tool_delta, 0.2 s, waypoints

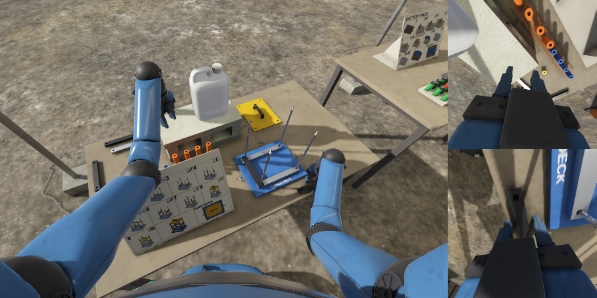R 400 845 404, 0 100 0, -42 0 91, 45. L -222 594 568, 4 100 7, -47 8 -88, 40. Base. Head 0 54. Camera 859, 0 81 58, 100 0 0

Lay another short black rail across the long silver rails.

R500500500500500500460 L500500500 B500500500
